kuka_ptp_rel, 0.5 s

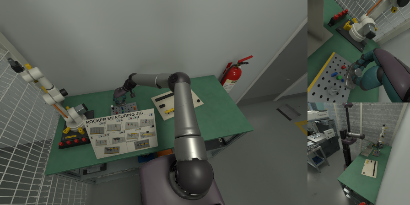R joints 9 81 50 59 -12 43 -85, 645 262 159, 7 7 -99, -4 100 7, 16, tips 15 32 124, 24 62 125, 6 64 125, -10 43 56, -22 41 51. Torso joints 909. Base. Head -11 53. Camera 17 139 927, 59 -12 -80, -20 -98 0

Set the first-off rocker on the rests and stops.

PTP_REL {A1 -3.98, A2 6.48, A3 0.28, A4 -7.73, A5 -0.68, A6 2.87, A7 -4.84}
GRIP(0.9)
